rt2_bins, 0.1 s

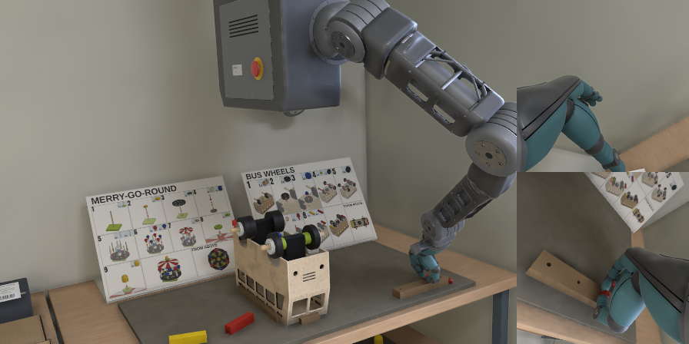R 337 -119 30, 25 -4 -97, 18 98 0, 1, tips 18 34 106, 19 57 108, 7 44 65, -10 42 58. L 495 190 552, 0 0 -100, -100 0 0, 96, tips 15 12 123, 21 -106 124, 4 -106 125, -13 -107 122. Base. Camera -603 -1075 589, 43 88 -19, 89 -45 -6

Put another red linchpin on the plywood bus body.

0 128 128 131 128 128 128 255 128 128 128 128 128 128 128 128 128 128 128 128 128 128 128 128 128 128 0 128 128 128 128 128 128 128 128 128 128 128 128 128 128 128
